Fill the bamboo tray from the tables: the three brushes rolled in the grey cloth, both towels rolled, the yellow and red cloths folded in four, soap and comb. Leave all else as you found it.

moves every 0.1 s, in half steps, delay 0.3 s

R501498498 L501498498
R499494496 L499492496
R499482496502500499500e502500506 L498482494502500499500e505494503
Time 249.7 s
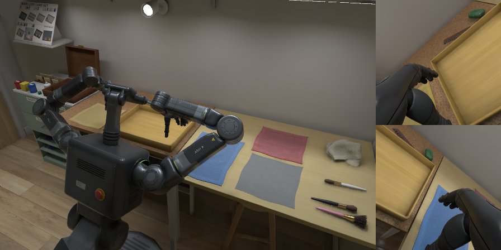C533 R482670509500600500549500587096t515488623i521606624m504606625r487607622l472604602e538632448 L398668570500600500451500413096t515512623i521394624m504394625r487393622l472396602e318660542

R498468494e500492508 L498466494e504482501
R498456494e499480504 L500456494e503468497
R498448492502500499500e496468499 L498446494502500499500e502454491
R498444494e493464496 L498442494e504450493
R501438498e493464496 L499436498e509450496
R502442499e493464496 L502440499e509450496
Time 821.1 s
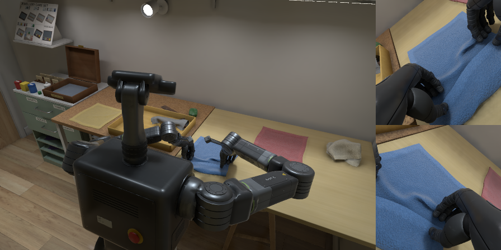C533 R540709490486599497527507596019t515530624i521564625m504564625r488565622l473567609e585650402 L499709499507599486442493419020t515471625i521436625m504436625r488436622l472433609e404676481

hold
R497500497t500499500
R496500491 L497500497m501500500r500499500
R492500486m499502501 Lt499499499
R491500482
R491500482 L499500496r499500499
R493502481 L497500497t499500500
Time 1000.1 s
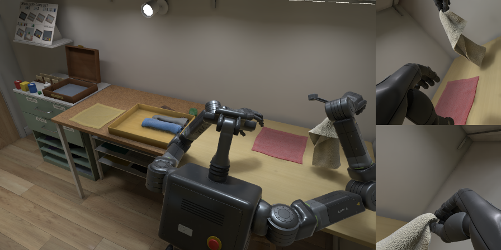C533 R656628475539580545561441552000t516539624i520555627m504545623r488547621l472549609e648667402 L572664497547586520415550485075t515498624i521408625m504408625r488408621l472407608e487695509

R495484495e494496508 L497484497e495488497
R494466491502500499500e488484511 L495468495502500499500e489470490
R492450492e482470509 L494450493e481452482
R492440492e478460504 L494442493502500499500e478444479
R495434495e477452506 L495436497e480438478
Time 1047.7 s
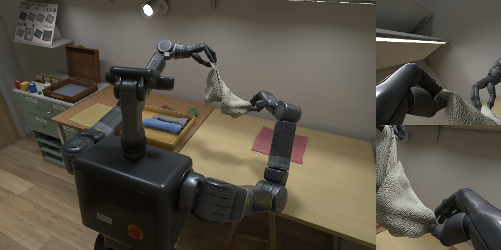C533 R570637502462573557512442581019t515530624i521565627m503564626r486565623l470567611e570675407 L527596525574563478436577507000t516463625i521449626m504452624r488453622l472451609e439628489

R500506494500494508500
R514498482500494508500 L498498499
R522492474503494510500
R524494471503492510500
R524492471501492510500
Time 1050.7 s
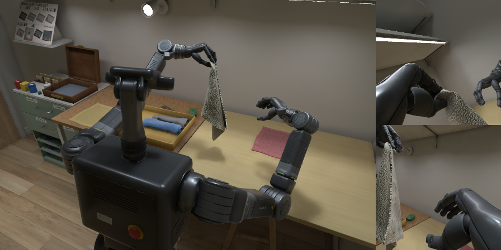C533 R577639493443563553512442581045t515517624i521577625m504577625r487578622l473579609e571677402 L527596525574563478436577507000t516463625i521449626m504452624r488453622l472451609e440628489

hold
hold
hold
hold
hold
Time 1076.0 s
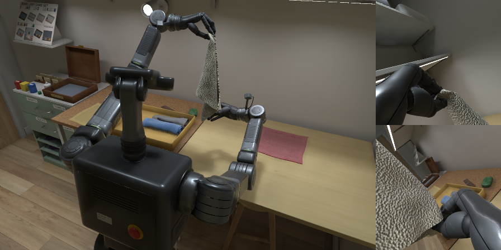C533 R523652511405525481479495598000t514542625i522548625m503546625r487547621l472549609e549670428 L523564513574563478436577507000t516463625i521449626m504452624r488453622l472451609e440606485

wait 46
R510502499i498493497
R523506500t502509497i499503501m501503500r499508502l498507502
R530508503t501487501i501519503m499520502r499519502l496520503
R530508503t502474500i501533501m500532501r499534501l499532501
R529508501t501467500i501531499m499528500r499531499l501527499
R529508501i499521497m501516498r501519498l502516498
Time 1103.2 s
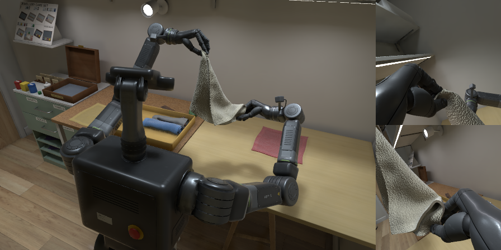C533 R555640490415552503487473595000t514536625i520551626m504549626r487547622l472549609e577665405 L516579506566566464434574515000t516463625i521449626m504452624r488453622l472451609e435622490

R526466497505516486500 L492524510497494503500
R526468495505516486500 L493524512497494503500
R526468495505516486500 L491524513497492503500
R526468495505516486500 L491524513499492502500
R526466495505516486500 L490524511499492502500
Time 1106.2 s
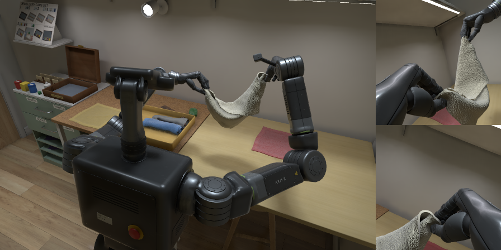C533 R578598493491583555538452579000t514536625i520551626m504549627r487547622l472549609e587633403 L521627518569568475428562469000t516463625i521449626m504451624r488453622l472451609e421658489

R487470505499516490500 L514540496494490500500
R485470506499516488500 L513540495492490502500
R487470505499516490500 L511538495492492502500
R490480503500510492500 L507524496
hold
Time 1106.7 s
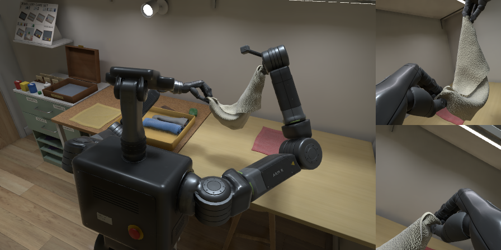C533 R576591495506583555545449573000t514536625i520551626m504549627r487547622l472549609e584626408 L525638517570567476430559460000t516463625i521449626m504451624r488453622l472451609e420665486

R499498498 L499498498500498500500
hold
hold
hold
hold
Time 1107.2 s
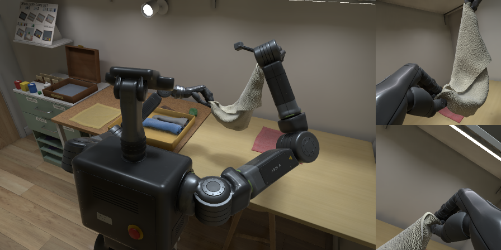C533 R575589496511583555546447571000t514536625i520551626m504549627r487547622l472549609e583623409 L526641517570567476431557457000t516463625i521449626m504451624r488453622l472451609e420667485

hold
R496496499 L498496501
hold
hold
L498498499
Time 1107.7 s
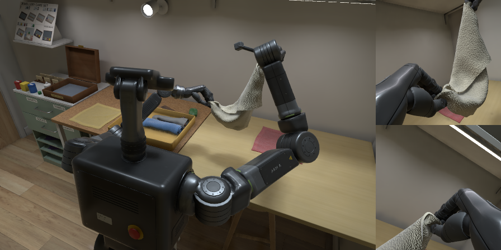C533 R575589496511583555546447571000t514536625i520551626m504549627r487547622l472549609e583623409 L526641517570567476431557457000t516463625i521449626m504451624r488453622l472451609e420667485

hold
hold
hold
hold
hold
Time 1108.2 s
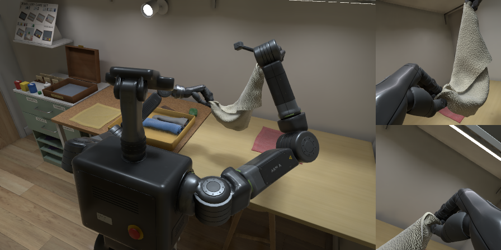C533 R575588496511583555546447571000t514536625i520551626m504549627r487547622l472549609e583623409 L526641517570567476431557457000t516463625i521449626m504451624r488453622l472451609e420667485

hold
hold
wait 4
L501502498498502501500t501482493i499510496m500500499r499497501l500497501
L505508495t500498498i500494501m499487502r499487502l497486503
L507510494496502501500t499519500i500478501m499473502r498470501l499471502
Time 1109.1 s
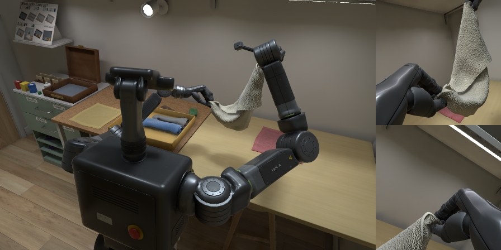C533 R575588496511583555546447571000t514536625i520551626m504549627r487547622l472549609e583623409 L526641517570567476431557457000t516463625i521449626m504451624r488453622l472451609e420667485

L507510494496502499500t499528500i500467500m500471501r499470500l500469500
L507510494496502499500t500529500i499474499r501479499l503476498
L507512494496502499500t500515499i500485498m501487499r502489498l502487498
L507510494496502501500r501493499
L505508495496502501500m500496500
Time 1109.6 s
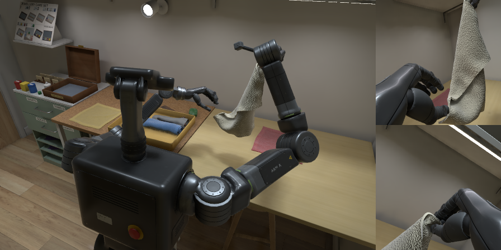C533 R575588496511583555546447571000t514536625i520551626m504549627r487547622l472549609e583623409 L528643516570566473430556456042t515481625i521424627m504425626r486424623l471422611e421667485

L490496494502500499500
L473482492506498498500
L463472493510496497500
L463470491510494497500
L463472491510494497500
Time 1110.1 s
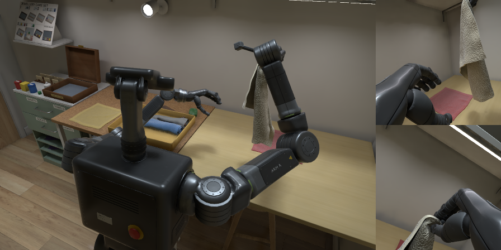C533 R575589496511583555546447571000t514536625i520551626m504549627r487547622l472549609e583623409 L527644515570566472430556456060t515491624i521416625m504416625r487415622l472413610e421669484

L463472491510496497500
L463474493510496497500
L465474493510496497500
L465472491510496497500
L467472492508496498500
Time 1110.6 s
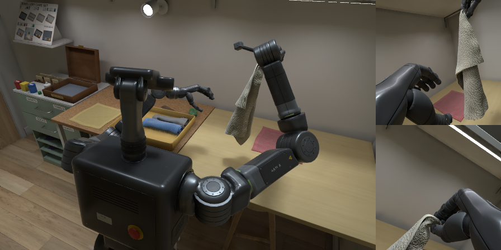C533 R575588496511583555546447571000t514536625i520551626m504549627r487547622l472549609e583623409 L519639514572567480432560458060t515491624i521416625m504416625r487415622l472413610e414669485

L478482493
L489492497502498499500
hold
hold
hold
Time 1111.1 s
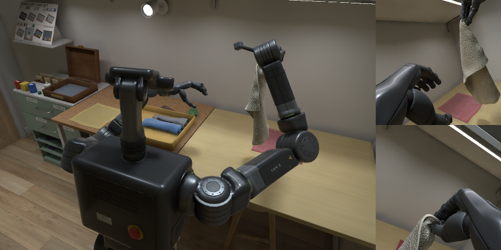C533 R575588496511583555546447571000t514536625i520551626m504549627r487547622l472549609e583623409 L512634513573567487435564459060t515491624i521416625m504416625r487415622l472413610e408668485

hold
hold
hold
L501498498
hold
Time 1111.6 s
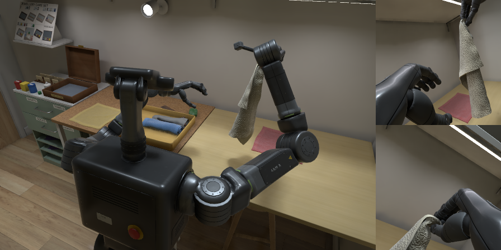C533 R575588496511583555546447571000t514536625i520551626m504549627r487547622l472549609e583623410 L512634513574566487435564459060t515491624i521416625m504416625r487415622l472413610e408668485

hold
L498496499
hold
hold
hold
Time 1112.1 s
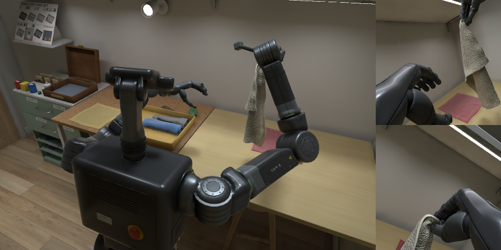C533 R575588496511583555546447571000t514536625i520551626m504549627r487547622l472549609e583623410 L513634513574566487435564459060t515491624i521416625m504416625r487415622l472413610e408668485

hold
hold
hold
hold
hold
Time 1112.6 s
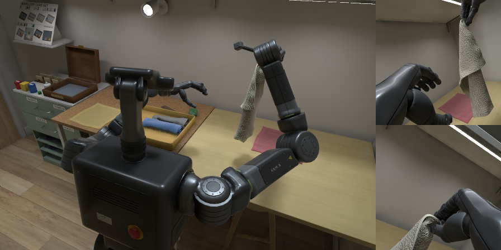C533 R575588496511583555546447571000t514536625i520551626m504549627r487547622l472549609e583623409 L513633513574566487435564459060t515491624i521416625m504416625r487415622l472413610e408668485

hold
hold
hold
hold
hold
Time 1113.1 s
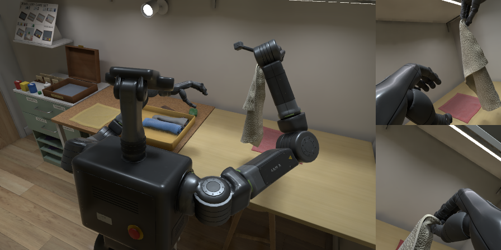C533 R575588496511583555546447571000t514536625i520551626m504549627r487547622l472549609e583623409 L513633513574566487435564459060t515491624i521416625m504416625r487415622l472413610e408668485

hold
hold
hold
hold
hold
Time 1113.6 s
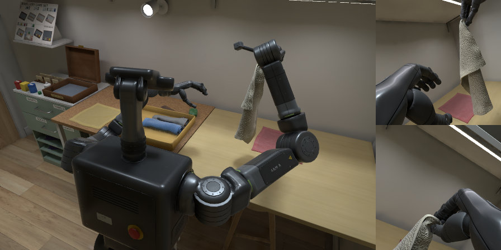C533 R575588496511583555546447571000t514536625i520551626m504549627r487547622l472549609e583623409 L513633513574566487435564459060t515491624i521416625m504416625r487415622l472413610e408668485

hold
hold
hold
hold
hold
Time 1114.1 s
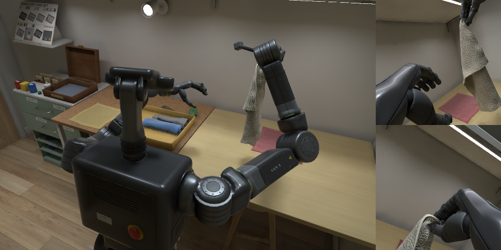C533 R575588496511583555546447571000t514536625i520551626m504549627r487547622l472549609e583623409 L513633513574566487435564459060t515491624i521416625m504416625r487415622l472413610e408668485

hold
hold
hold
hold
hold
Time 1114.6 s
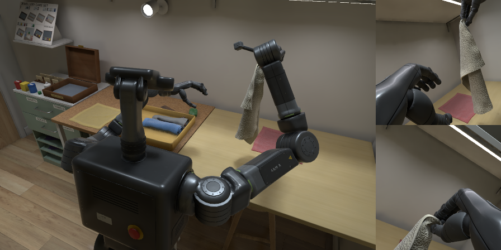C533 R575588496511583555546447571000t514536625i520551626m504549627r487547622l472549609e583623409 L513633513574566487435564459060t515491624i521416625m504416625r487415622l472413610e408668485

hold
hold
hold
hold
hold
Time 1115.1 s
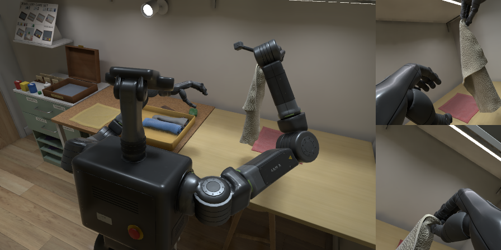C533 R575588496511583555546447571000t514536625i520551626m504549627r487547622l472549609e583623409 L513633513574566487435564459060t515491624i521416625m504416625r487415622l472413610e408668485

hold
hold
hold
hold
hold
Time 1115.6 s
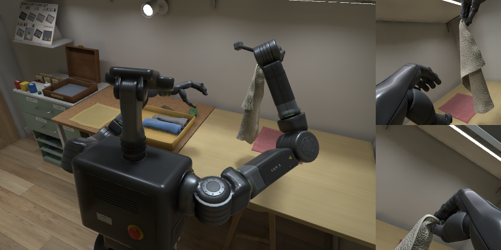C533 R575588496511583555546447571000t514536625i520551626m504549627r487547622l472549609e583623409 L513633513574566487435564459060t515491624i521416625m504416625r487415622l472413610e408668485

hold
hold
hold
hold
hold
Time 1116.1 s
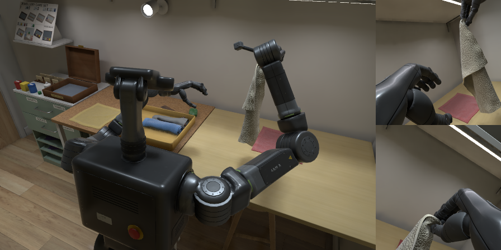C533 R575588496511583555546447571000t514536625i520551626m504549627r487547622l472549609e583623409 L513633513574566487435564459060t515491624i521416625m504416625r487415622l472413610e408668485

hold
hold
hold
hold
hold
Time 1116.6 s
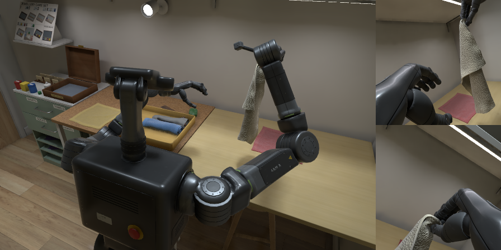C533 R575588496511583555546447571000t514536625i520551626m504549627r487547622l472549609e583623409 L513633513574566487435564459060t515491624i521416625m504416625r487415622l472413610e408668485

hold
hold
hold
hold
hold
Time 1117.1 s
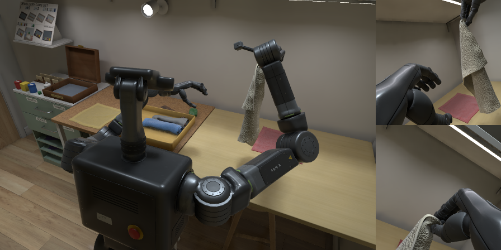C533 R575588496511583555546447571000t514536625i520551626m504549627r487547622l472549609e583623409 L513633513574566487435564459060t515491624i521416625m504416625r487415622l472413610e408668485

hold
hold
hold
hold
hold
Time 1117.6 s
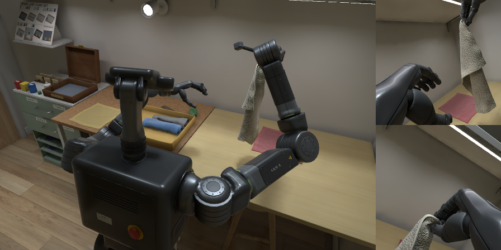C533 R575588496511583555546447571000t514536625i520551626m504549627r487547622l472549609e583623409 L513633513574566487435564459060t515491624i521416625m504416625r487415622l472413610e408668485

hold
hold
hold
hold
hold
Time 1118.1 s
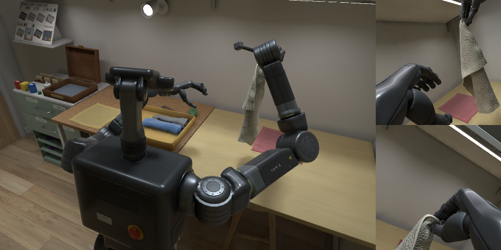C533 R575588496511583555546447571000t514536625i520551626m504549627r487547622l472549609e583623409 L513633513574566487435564459060t515491624i521416625m504416625r487415622l472413610e408668485

hold
hold
hold
hold
hold
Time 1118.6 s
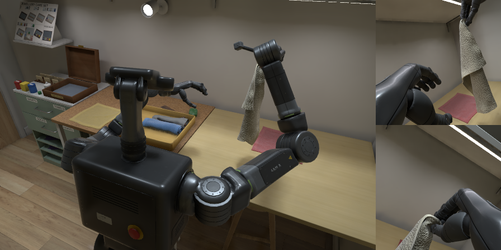C533 R575588496511583555546447571000t514536625i520551626m504549627r487547622l472549609e583623409 L513633513574566487435564459060t515491624i521416625m504416625r487415622l472413610e408668485

hold
hold
hold
hold
hold
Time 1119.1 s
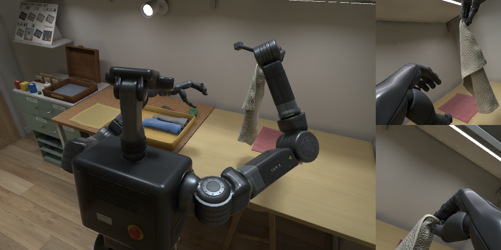C533 R575588496511583555546447571000t514536625i520551626m504549627r487547622l472549609e583623409 L513633513574566487435564459060t515491624i521416625m504416625r487415622l472413610e408668485

hold
hold
hold
hold
hold
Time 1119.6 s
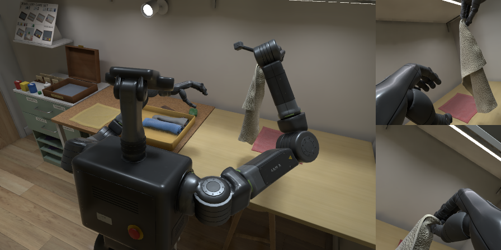C533 R575588496511583555546447571000t514536625i520551626m504549627r487547622l472549609e583623409 L513633513574566487435564459060t515491624i521416625m504416625r487415622l472413610e408668485

hold
hold
hold
hold
hold
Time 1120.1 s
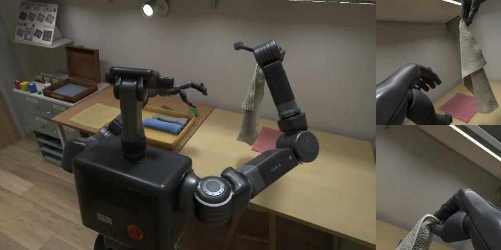C533 R575588496511583555546447571000t514536625i520551626m504549627r487547622l472549609e583623409 L513633513574566487435564459060t515491624i521416625m504416625r487415622l472413610e408668485

hold
hold
hold
hold
hold
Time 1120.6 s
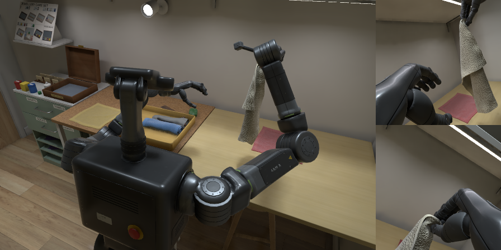C533 R575588496511583555546447571000t514536625i520551626m504549627r487547622l472549609e583623409 L513633513574566487435564459060t515491624i521416625m504416625r487415622l472413610e408668485

hold
hold
hold
hold
hold
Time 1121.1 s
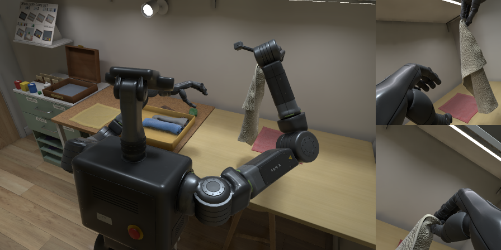C533 R575588496511583555546447571000t514536625i520551626m504549627r487547622l472549609e583623409 L513633513574566487435564459060t515491624i521416625m504416625r487415622l472413610e408668485

hold
hold
hold
R493496504500504500500 L500496494493494496500
R488494509502506499500 L501494489488488493500
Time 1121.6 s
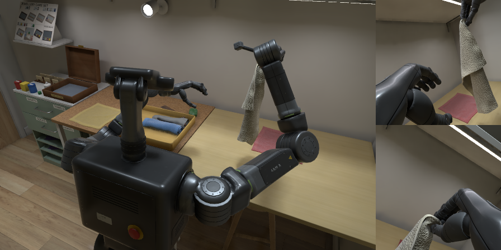C533 R575588496511583555546447571000t514536625i520551626m504549627r487547622l472549609e583623409 L513633513574566487435564459060t515491624i521416625m504416625r487415622l472413610e408668485

R483492513502508499500 L500492485483486492500
R485490512500508500500 L500490485483486492500e497510495
R485490512500508500500 L502490485483484492500
R485490512500508500500 L503492487483484492500
R485492512500508500500 L503492487481484490500
R485492512500506500500 L501492487482486492500
